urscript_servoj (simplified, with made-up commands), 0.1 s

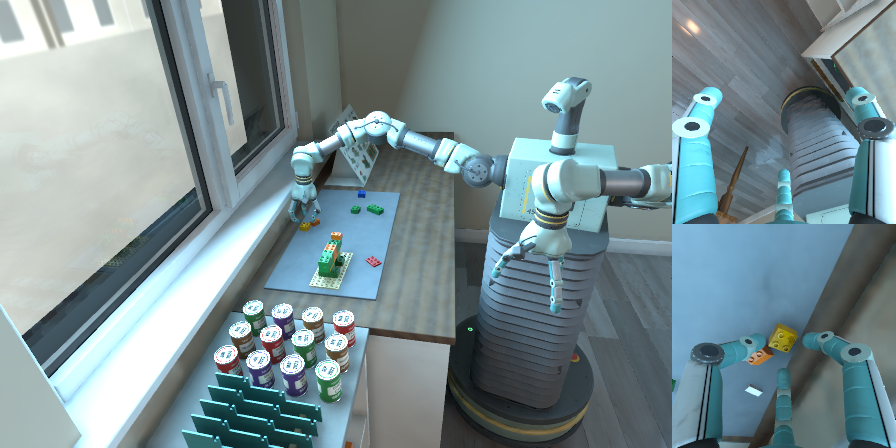R joints 16 111 -59 60 -73 75 -165, 180 -816 62, 2 -9 -100, 4 -99 10, 49, tips 0 -32 146, 29 16 147, -28 16 147. L joints 118 6 -98 72 -100 115 -63, 510 -16 240, 0 0 -100, 0 -100 0, 142, tips 0 82 147, 71 -41 147, -71 -41 147. Torso joints 232. Base. Camera 1325 -52 841, -75 -41 -51, -44 89 -7
right: servoj([0.2796, 1.9335, -1.0214, 1.0392, -1.2680, 1.3050, -2.8718])
right: rq_move(166)
right: set_thumb([0.000, -0.032, 0.146])
right: set_index([0.029, 0.016, 0.147])
right: set_middle([-0.028, 0.016, 0.147])
left: servoj([2.0599, 0.1078, -1.7163, 1.2585, -1.7490, 2.0087, -1.1050])
left: rq_move(0)
left: set_thumb([0.000, 0.082, 0.147])
left: set_index([0.071, -0.041, 0.147])
left: set_middle([-0.071, -0.041, 0.147])
set_torso([0.232])
set_base([0.000, 0.000, 0.0000])

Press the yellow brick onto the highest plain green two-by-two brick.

right: servoj([0.2785, 1.9278, -1.0215, 1.0393, -1.2695, 1.2987, -2.8657])
right: set_index([0.029, 0.017, 0.147])
right: set_middle([-0.029, 0.016, 0.147])
set_base([0.000, 0.000, 0.0003])
